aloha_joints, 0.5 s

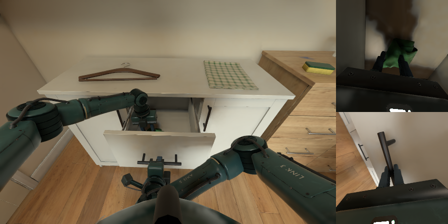R joints 59 4 -111 112 -1 -111 22, 372 33 671, 86 -4 -51, 51 -2 86, 12. L joints 77 20 -96 65 87 -71 44, 552 99 640, 0 -10 -99, -2 -99 10, 36. Torso joints 220. Base. Head 0 41. Camera 113 0 1155, 75 0 -66, 0 -100 0
[1.341, 0.353, -1.675, 1.141, 1.523, -1.242, 0.772, 0.33, 1.023, 0.062, -1.946, 1.948, -0.024, -1.935, 0.385, 0.11, 0.220, 0.000, 0.000, 0.000, 0.000, 0.721]

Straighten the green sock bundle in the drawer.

[1.424, 0.349, -1.712, 1.196, 1.523, -1.322, 0.839, 0.33, 1.022, 0.061, -1.949, 1.945, -0.026, -1.936, 0.385, 0.00, 0.220, 0.000, 0.000, 0.000, -0.001, 0.721]
